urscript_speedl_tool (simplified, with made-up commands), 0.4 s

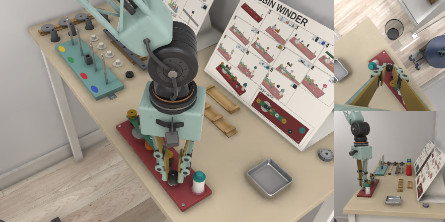R 7 712 509, 0 100 1, -98 0 17, 24. Camera 1602, -1 71 70, 100 1 0

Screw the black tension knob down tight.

speedl(in_tool([0.000, 0.000, 0.000, -0.01, 0.01, 1.49]), a=5)
rq_move(234)
